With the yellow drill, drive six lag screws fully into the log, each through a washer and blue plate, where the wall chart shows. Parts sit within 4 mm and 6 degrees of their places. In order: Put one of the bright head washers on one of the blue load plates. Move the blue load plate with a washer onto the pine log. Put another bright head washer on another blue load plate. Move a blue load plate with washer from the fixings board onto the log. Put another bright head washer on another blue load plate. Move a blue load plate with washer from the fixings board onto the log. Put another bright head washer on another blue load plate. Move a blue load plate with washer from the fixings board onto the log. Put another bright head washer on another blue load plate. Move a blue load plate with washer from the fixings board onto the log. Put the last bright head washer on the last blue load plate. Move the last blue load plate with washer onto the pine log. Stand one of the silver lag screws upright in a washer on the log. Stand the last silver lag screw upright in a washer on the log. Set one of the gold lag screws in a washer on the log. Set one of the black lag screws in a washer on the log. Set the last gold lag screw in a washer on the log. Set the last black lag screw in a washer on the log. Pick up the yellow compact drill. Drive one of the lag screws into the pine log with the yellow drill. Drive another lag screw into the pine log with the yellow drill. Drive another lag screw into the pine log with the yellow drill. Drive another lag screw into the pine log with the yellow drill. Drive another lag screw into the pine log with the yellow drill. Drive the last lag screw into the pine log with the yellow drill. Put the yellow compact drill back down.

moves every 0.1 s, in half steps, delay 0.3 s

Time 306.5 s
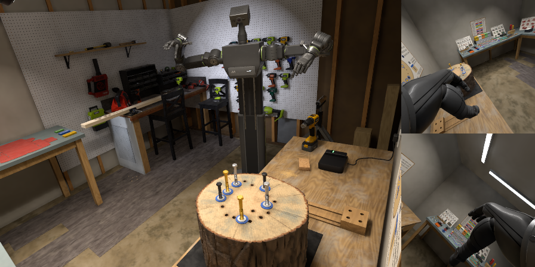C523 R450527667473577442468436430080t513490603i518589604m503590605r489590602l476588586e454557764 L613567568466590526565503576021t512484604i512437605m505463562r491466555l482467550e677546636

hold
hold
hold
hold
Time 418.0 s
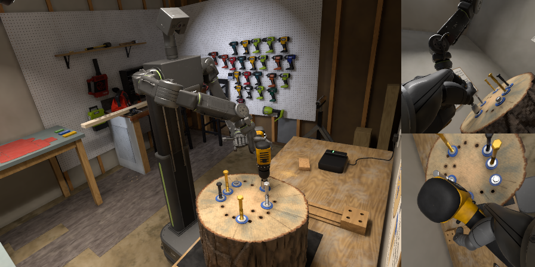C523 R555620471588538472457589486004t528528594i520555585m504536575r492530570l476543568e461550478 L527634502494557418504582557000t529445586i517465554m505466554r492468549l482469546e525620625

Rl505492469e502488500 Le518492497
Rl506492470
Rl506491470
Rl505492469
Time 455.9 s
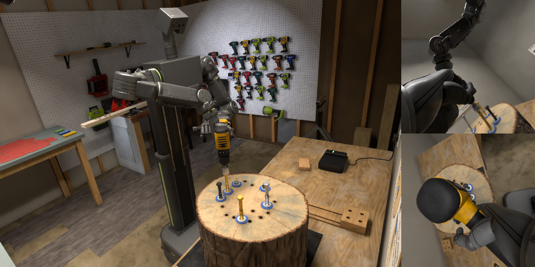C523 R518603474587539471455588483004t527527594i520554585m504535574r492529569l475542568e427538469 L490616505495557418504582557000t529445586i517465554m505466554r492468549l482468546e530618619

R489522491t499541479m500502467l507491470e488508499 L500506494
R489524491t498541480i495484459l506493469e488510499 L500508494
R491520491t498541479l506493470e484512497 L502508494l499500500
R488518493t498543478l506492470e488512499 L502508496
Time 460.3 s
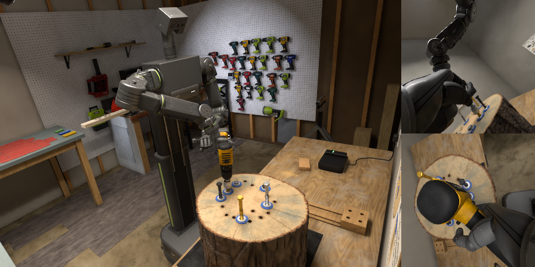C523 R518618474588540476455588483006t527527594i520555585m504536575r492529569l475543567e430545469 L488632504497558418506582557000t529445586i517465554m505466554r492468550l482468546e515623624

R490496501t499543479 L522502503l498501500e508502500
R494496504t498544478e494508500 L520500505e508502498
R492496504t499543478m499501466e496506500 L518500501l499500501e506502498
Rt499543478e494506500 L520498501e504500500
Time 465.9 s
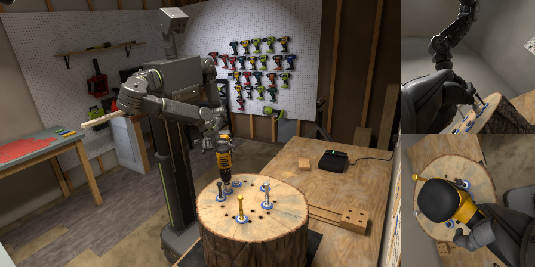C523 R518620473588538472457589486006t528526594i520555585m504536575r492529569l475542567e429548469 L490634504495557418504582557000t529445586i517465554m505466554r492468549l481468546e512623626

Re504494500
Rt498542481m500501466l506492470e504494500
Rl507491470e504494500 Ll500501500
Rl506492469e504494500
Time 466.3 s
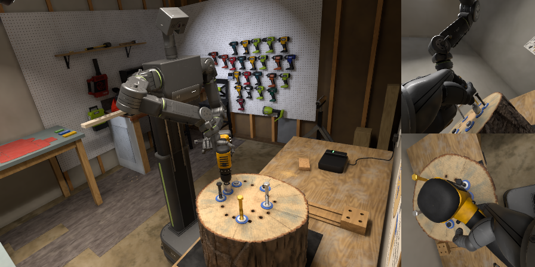C523 R518620473588538472457589486006t528526594i520555585m504536575r492529569l475542567e429548469 L490634504495557418504582557000t529445586i517465554m505466554r492468549l481468546e512623626

R494490508l506492470e504492502 L498496504
R494484508e502488500 L498490504e504500496
R494476508e500484500 L498482504e518498493
R496468506e496474502 L498476504l500499500
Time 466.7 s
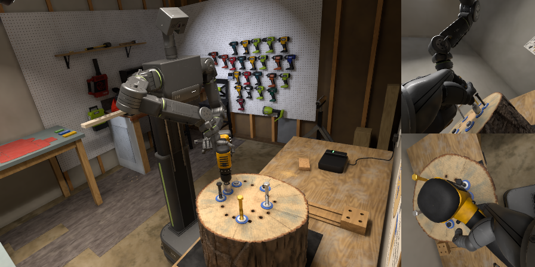C523 R518620473588538472457589486007t528525595i520555585m504536575r492529569l475542567e429548469 L490634504495557418504582557000t529445586i517465554m505466554r492468549l482469546e512623626

R496468506e498476502 L498476504
R498474506l507490470e502484500 L498484504e525496489
Ri496483458l506492469e502490500 Le510496495
Re498488500
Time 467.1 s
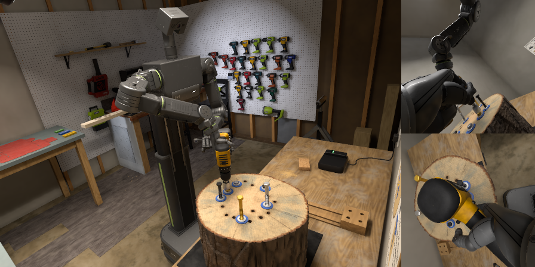C523 R517618473588538472457589486007t528525595i520555585m504536575r492529569l475542567e429547469 L489631504495557418504582557000t529445586i517465554m505466554r492468549l482469546e514623625

Rm499501466l506492470
Ll501500500
hold
hold
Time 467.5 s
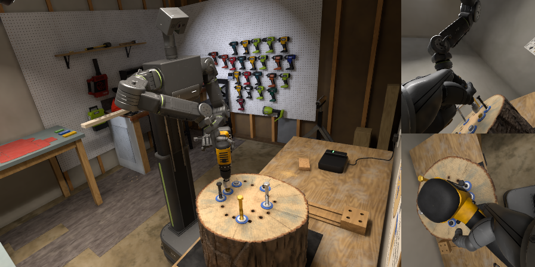C523 R518616473588538472457589485007t528525595i520555585m504536575r492529569l475542567e428546469 L489630504495557418504582557000t529445586i517465554m505466554r492468549l482468546e517623624

Rt497544479i496480468r499506469l507490470
Ri498487494m499498473
Ri498494502
Ri498494502 Ll500500499
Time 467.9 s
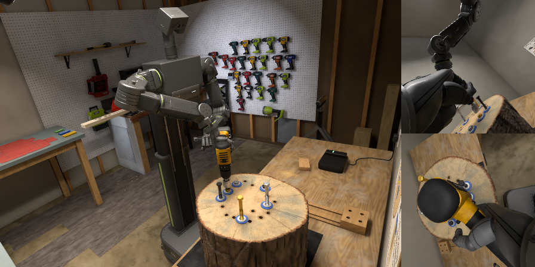C523 R518616473588538472457589485007t528525595i520555585m504536575r492529569l475542567e428546469 L489630504494557418504582557000t529445586i517465554m505466554r492468549l482468546e517623624

Ri500494502
Ri502494502
Ri502494502m500495482
hold
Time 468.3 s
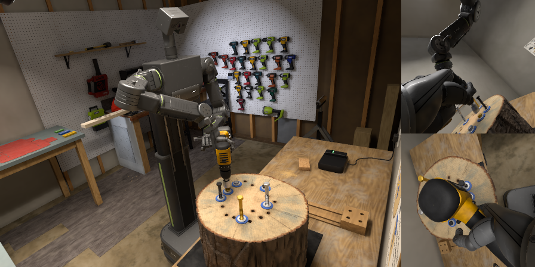C523 R518616473588538472457589485009t528526595i517560590m504536575r492529569l475542567e428546469 L489630504494557418504582557000t529445586i517465554m505466554r492468549l482468545e517623624

Ll499500500
Ll499500501
hold
hold
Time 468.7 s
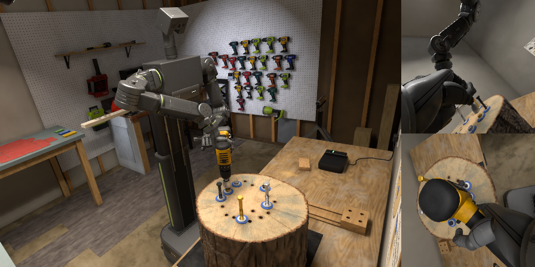C523 R518616473588538472457589485012t528525595i519563593m505537575r492529570l475543567e428546469 L489630504494557418504582557000t529445586i517465554m505466554r492468549l481468545e517623624

Ri499494502
Ll501500500
Ri499494502
Ri500494502
Ri500494502m500495486
Ri501494503
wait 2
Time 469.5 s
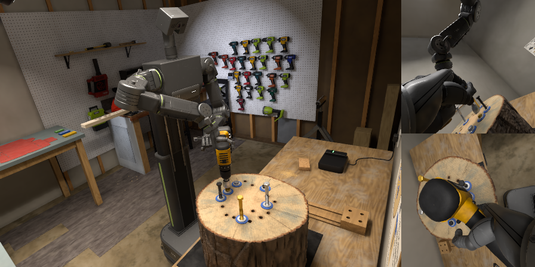C523 R518616473588538472457589485016t528524595i518569597m505537576r492529570l475543567e428546469 L489630504494557418504582557000t529445586i517465554m505466554r492468549l482468546e517623624

Ll500501500
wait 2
Ri500508501
Ri499502502
Ri498498502 Ll500499500
Ri498495503m500495489
hold
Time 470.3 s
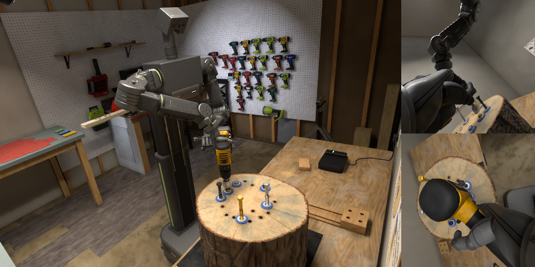C523 R518616473588538472457589485023t528521595i519577599m505537576r492529570l475543567e428546469 L489630504494557418504582557000t529445586i517465554m505466554r492468549l482469546e517623624

Ri500494503
hold
hold
hold
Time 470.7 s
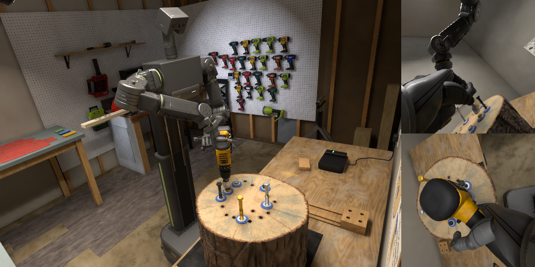C523 R518616473588538472457589485029t528518595i517582600m505538576r492529570l475543567e428546469 L489630504494557418504582557000t529445586i517465554m505466554r492468549l482468546e517623624

R496478508 L498484506
R496460506e494474502 L496466508
R496438504e490464501 L492446506e533494488
R492424500e484456503 L486430501e556484461
R483420489e464454504 L477428487
R472426474e457460507 L470434474
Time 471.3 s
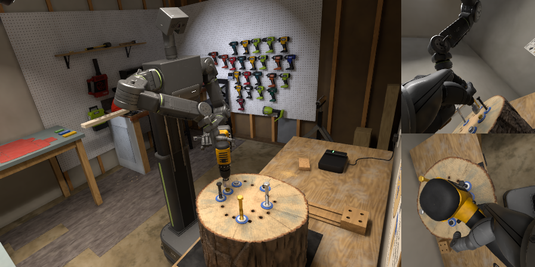C523 R517614473588538472457589485028t528519595i518582600m505538576r492529570l475543567e428545469 L489628504494557418504582557000t529445586i517465554m505466554r492468549l482468546e519622624

R464446462e451474507 L464454462
R461470458e455488507 L460476460
R466488466e464500504 L468494466
R475500478e478498503 L477504479
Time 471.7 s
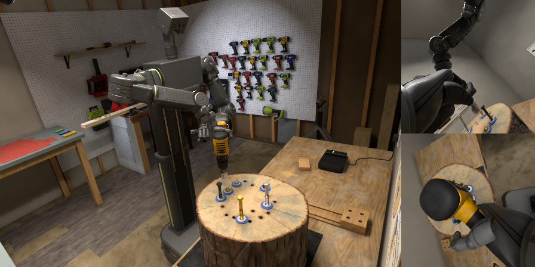C523 R515603470588538473457589485028t528519595i518582600m505538576r492529570l475543567e422538469 L486617502494557418504582557000t529445586i517465554m505466554r492468549l482468546e526620616

R486500493e496500502 L489504491
Re500500500
Re504498500
hold
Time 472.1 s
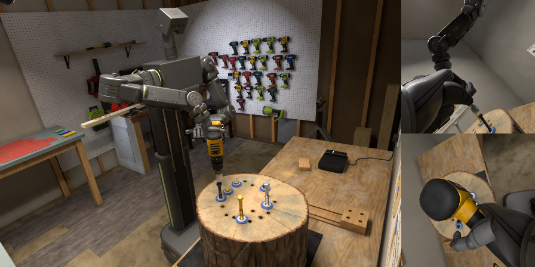C523 R510601463588538473457589485028t528519595i518582600m505538576r492529570l475543567e414538470 L481615495494557418504582557000t529445586i517465554m505466554r492468549l482468546e524620608

hold
hold
hold
L500498506
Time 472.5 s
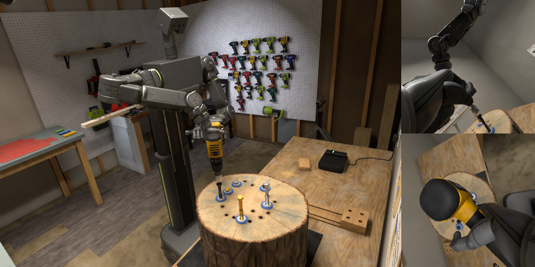C523 R510601463588538473457589485028t528519595i518582600m505538576r492529570l475543567e414538470 L481616494494557418504582557000t529445586i517465554m505466554r492468549l482468546e523620608

hold
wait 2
R498496506504502504500 L502502506
R500498506502502504500e506496498 L504506504
R500502508e508498498 L506510504
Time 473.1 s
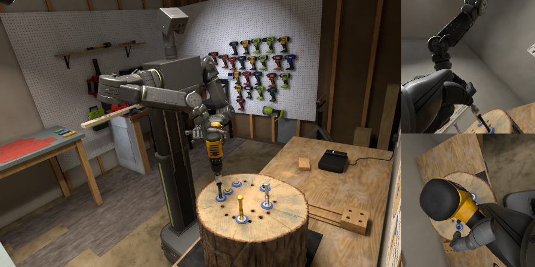C523 R510601463588538473457589485028t528519595i518582600m505538576r492529570l475543567e414538470 L480616494494557418504582557000t529445586i517465554m505466554r492468549l482468546e523620608

R500504508e506498498 L506512504
R498506508e504500498 L504512506
R498506506e504500498 L504512506
R496504506e506498500 L504508504
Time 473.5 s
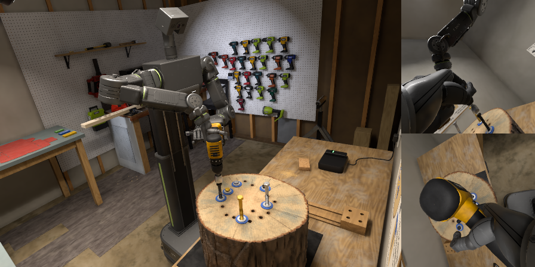C523 R510603463588537472457589484028t528519595i518582600m505538576r492529570l475543567e415539469 L481617494494557418504582557000t529445586i517465554m505466554r492468549l482468546e523621608

R496500506e504494500 L504506504
Re502494500
R498494508
hold
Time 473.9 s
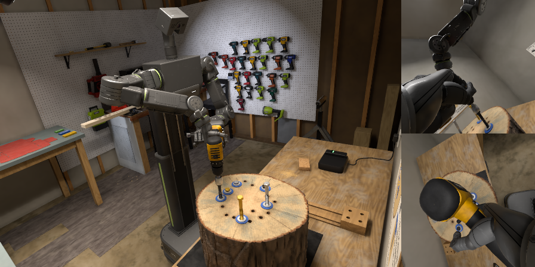C523 R510605463588537472457589484028t528519595i518582600m505538576r492529570l475543567e415540469 L482619494494557418504582557000t529445586i517465554m505466554r492468549l482468546e522621609

hold
hold
Rt499544484i500453477m500497475r500502479l507488478
R496492508t499545484i499451447m500497473r499504479l507489475
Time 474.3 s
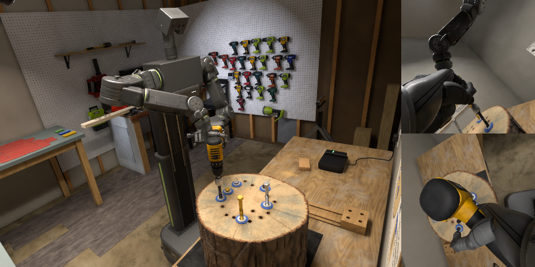C523 R510605463588537471457589485028t528519595i518582600m505538576r492529570l475543567e415540469 L482620494494557418504582557000t529445586i517465554m505466554r492468549l482468546e522621609

Rt498548481i499463444m500498471r499504477l507489473
R495492510t497552478i499481455m500499470r499505475l507490471
R495494510t497553477i497482457m499501469r499505474l506491470e498494500
R493494510t498549480m499501468e498496500 Ll500501500
R493496510t497550477m499501467r499505473l506492470e498494500
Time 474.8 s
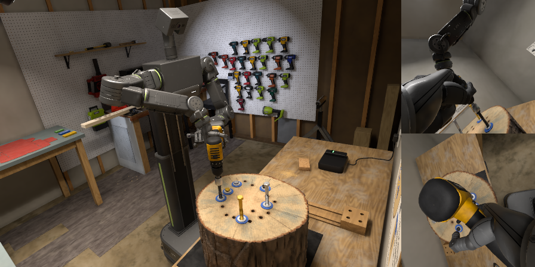C523 R510605463588538471457589485017t530517595i519556585m505537575r492530570l475543568e415540469 L482620494494557418504582557000t529445586i517465554m505466554r492468549l482468546e522621609

Rm499501466r499505472e498496500
R495500510t497545479r499505471e502496500 L500502504
R496504508t496546477e504496500 L502506504
R496508506t497544478i496482457r499504470l507492470e506502498 L502508504l500499500e504502496
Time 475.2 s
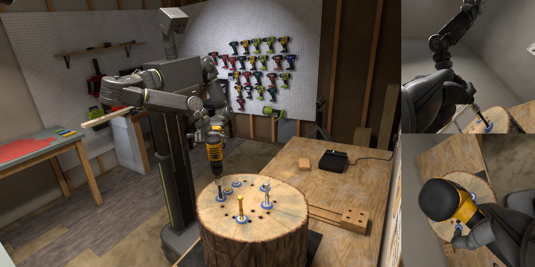C523 R510605463588537471457589485010t529524595i519556585m504537575r492530570l475543568e415540469 L482620494494557418504582557000t529445586i517465554m505466554r492468549l482469546e521621610

R494508506t498542480r500504469e506504498 Le500498500
R494512504t498543478e500500498 L500502506
R494516500i495482457e500502498 L500502504
R492522498e504508498 Le498498500
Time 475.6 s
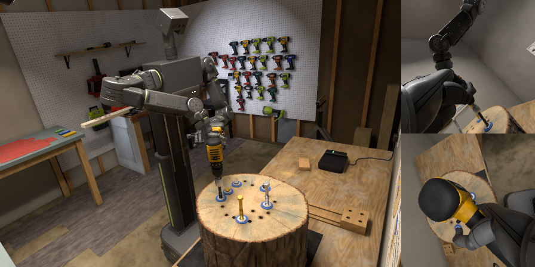C523 R510607463588537471457589485007t528527594i520556585m504537575r492529569l475542567e416541469 L482621494494557418504582557000t529445586i517465554m505466554r492468549l482469546e521622610

R492526494e504510498 Le502502498
R494526492e500508500 L500504496
R493528490508498500500t498543479r499505469e494506500 L500506494l501500501
R493528488e490508499 L500508492
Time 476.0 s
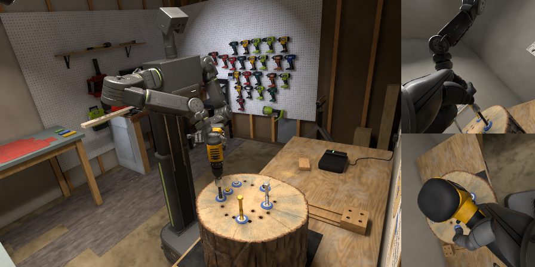C523 R510607464588538471456588483006t528527594i520555585m504536575r492529569l475542567e417541469 L482621495494557418504582557000t529445586i517465554m505466554r492468549l482468546e520621610

Re490508499 L500508492
R491526489t498543479 L498510494e502502500
R491526489e494514500 L500510494e504504500
R493526490t498544477e494512500 L500508494e504504500
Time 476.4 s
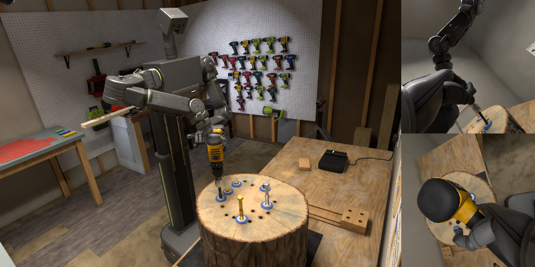C523 R510609464587539470455588483007t528526594i520555585m504536575r492529569l475542567e418542469 L482622495494557418504582557000t529445586i517465554m505466554r492468549l482468546e519622610

R493524488e494510500 L502508494l499500500e500500502
R491526487e494512500 L502508494e498500504
R491524489t498543478e492512500 L502508494e502500504
R491520491t498543479e492512500 L502510496e496502504
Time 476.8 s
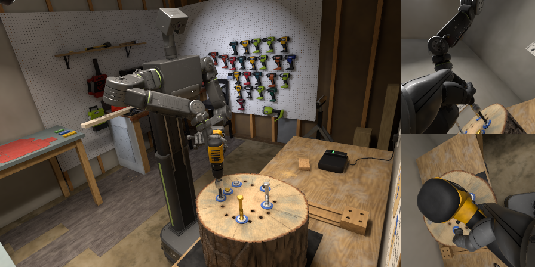C523 R510610464587539471455587482006t528526594i520555585m504536575r492529569l475542567e419542469 L482623495495557418504582557000t529445586i517465554m505466554r492468549l483468546e519622611

R490518493e492510500 L504512496e496502506
R490516493t499541480e494510500 L506514498e494502508
R492514496t498541481e494510500 L508516498e494502508
R492512498t498542480e494510500 L508516500e492502507
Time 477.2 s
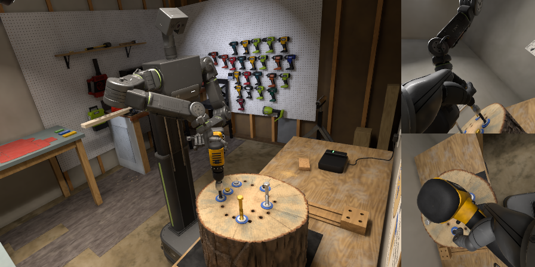C523 R510612464588540473455587483006t528527594i520555585m504536575r492529569l475542567e419543469 L481625495495557418505582557000t529445586i517465554m505466554r492468549l482468546e517622611

R492510498t498541480e494510500 L510516501e489502509
R492506500e494508500 L510516501l499501500e489502509
R492504500t498542480e494508500 L512516501e489504509
R492502500t497543479e494508500 L514516503e489504509
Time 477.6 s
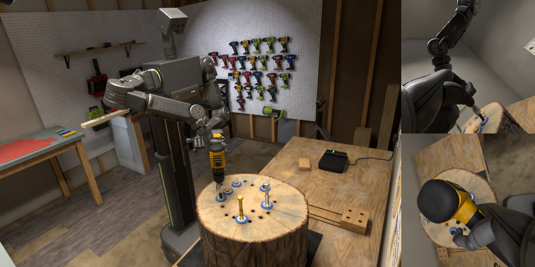C523 R510615464588540475455588482007t528526594i520555586m504536575r492529569l475543567e419544469 L481627495496557418505582557000t529445586i517465554m505466554r492468549l482468546e515623612

R492500500t498542480e494506500 L514516503e487504509
R492498502t498542480e494506500 L516516503e487502509
R494496502t499543478e494504500 L516516503e488502507
Rt498542480e494504500 Ll499500499e488502507
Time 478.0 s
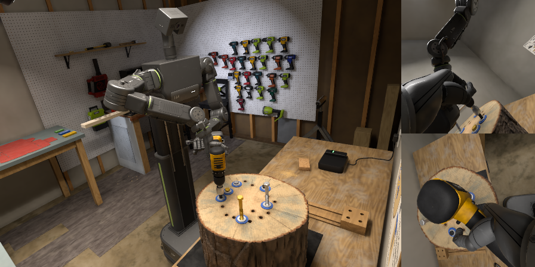C523 R510617464588540477455588482007t527526594i520555586m504536575r492529569l474543567e420545469 L480629494497557418506582557000t529445586i517465554m505466554r492468549l482469546e513624613

R494492500t499544478e494504502 L518510501
R494494500t498542480e490504499 L516506501
Rt498543478e496502502 L504504502
R490496503t499542480e498500500 L506504502l500499501
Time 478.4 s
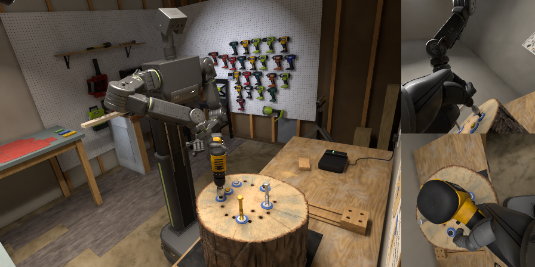C523 R510618464588540475456588482007t528526594i520555585m504536575r492529569l475542567e420546469 L481632494498558418506581558000t529445586i517465554m505466554r492468549l481469545e511624614

R492494504e496506502
R494496504t498542480l507492471e496502500 L512502505l499499501
Rt498542481e498500500 Ll499500501
R492494504e500500502 L506500504
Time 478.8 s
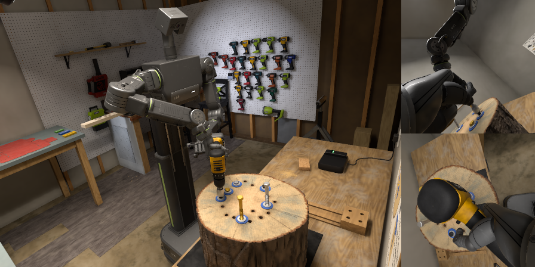C523 R510619464588539474456588484007t528526594i520555585m504536575r492529569l475543567e419547469 L481633494497557418505582557000t529445586i517465554m505466554r492468549l482469545e509624615

R494494506t498542479e500500500
Rl506492471e500498502
Re500498500
Re502496500
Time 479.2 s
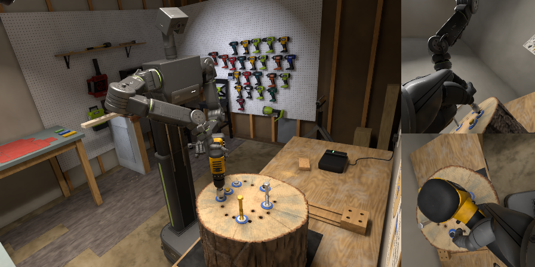C523 R510619464588539474457589484008t528525595i520555586m504536575r492529569l475543567e419547469 L481634494496557418505582557000t529445586i517465554m505466554r492468549l481468546e508624615

Rt498542480e502496500
Rt498543480e504494500
Rt498541480e504494500 Ll501500500
Rt498543479e504494500
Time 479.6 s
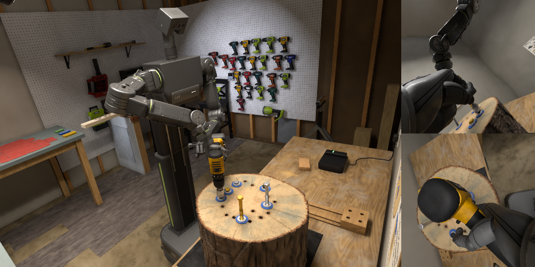C523 R510619463588538471457589485006t528527593i520555585m504536575r492529569l475543567e419547469 L482634494495557418504582557000t529445586i517465554m505466554r492468549l481468546e509625615

Re504494500
Re504494500 L500498504
Re504494502 Ll500501499
Rt498542479e504494500
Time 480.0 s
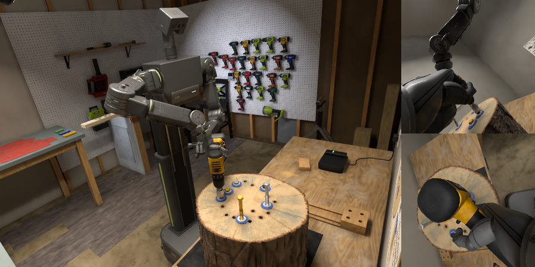C523 R510619463588537471457589485006t528526594i520555585m504536575r492529569l475543567e419547469 L482634494495557418504582557000t529445586i517465554m505466554r492468549l482468546e509624615

Re504494500
Re506492500
Re506492500
Rt497543479r500505469e506492500 Ll501499500
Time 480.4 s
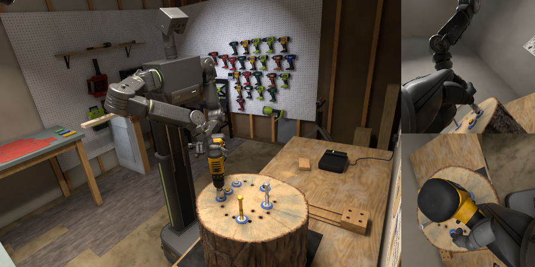C523 R510619463588537471457589485007t528526594i520555585m504536575r492529569l475543567e419548469 L482634494495557418504582557000t529445586i517465554m505466554r492468549l482469545e509625615

Re506492500
Rt498541481e506492500 Ll500499501
Rt498541480e506492500
Rt499541480e506492500
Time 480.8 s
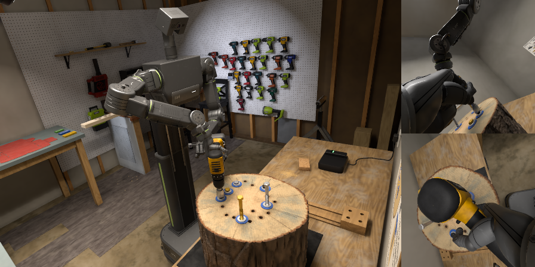C523 R510619463588537471457589485006t528527594i520555585m504536575r492529569l475543567e419548469 L482634494495557418504582557000t529445586i517465554m505466554r492468549l482469545e509624615

Rt498543478r499505469e506492500
Rt498541480e506492500
Rt498541481e506492500
Rt496544478e506492500
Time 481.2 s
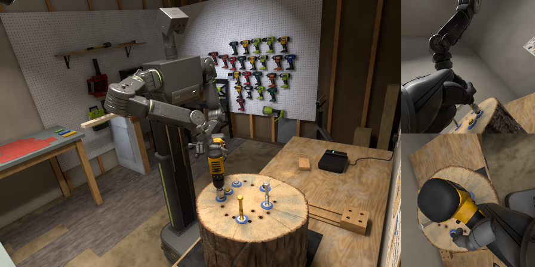C523 R510619463588537471457589485006t528526594i520555585m504536575r492529569l475543567e419548469 L482634494494557418504582557000t529445586i517465554m505466554r492468549l482468546e509624615

Rt497543480e506492500 Ll500501500
Re506492500
Re506492500
Re506492500
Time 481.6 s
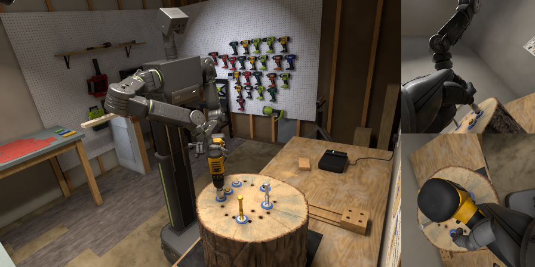C523 R510619463588537471457589485006t528526594i520555585m504536575r492529569l475543567e419548469 L482634494494557418504582557000t529445586i517465554m505466554r492468549l482468546e509624615

Rt497544479e506492500
Rt499544478e506494500
Rt499543478e506494500 L498498504
R496494506t498545477e506494500 L498500504l500499499
